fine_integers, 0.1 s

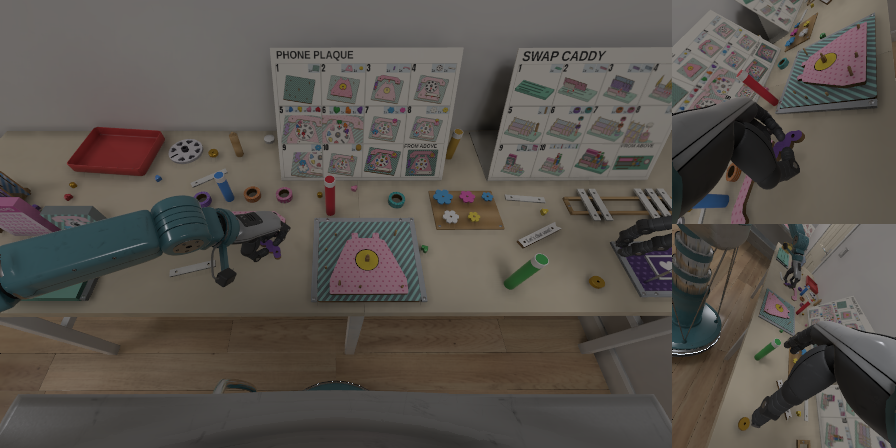R 320 -490 990, 0 0 -100, 34 94 0, 96, tips 15 -12 123, 21 106 124, 4 106 125. L 423 136 827, 1 -1 -100, -71 70 -1, 5, tips 18 -32 106, 18 -60 108, 6 -45 63. Base. Head 0 57. Camera 125 0 1388, 54 0 -84, 0 -100 0
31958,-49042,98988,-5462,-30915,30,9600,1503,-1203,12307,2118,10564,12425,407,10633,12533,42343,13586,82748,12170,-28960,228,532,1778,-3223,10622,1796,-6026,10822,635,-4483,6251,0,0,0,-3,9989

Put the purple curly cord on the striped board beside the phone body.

31951,-49070,98977,-5463,-30916,18,9600,1500,-1198,12309,2123,10560,12426,403,10630,12534,42149,10265,82621,8550,-30175,345,0,1786,-3764,10294,1917,-5290,10421,635,-4486,6242,-5,0,0,-3,9985
